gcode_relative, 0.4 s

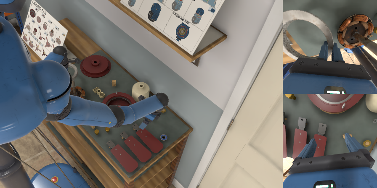R 579 -164 890, -13 26 -96, 91 42 0, 94. L 392 340 902, -1 -2 -100, -46 -89 2, 17. Base. Camera -131 -797 2284, 45 44 -78, 75 -66 6

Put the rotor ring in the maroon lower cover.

T2 G91 G1 X39.1 Y-40.1 Z25.9 A-0.3 B0.0 C-20.5 S0.0
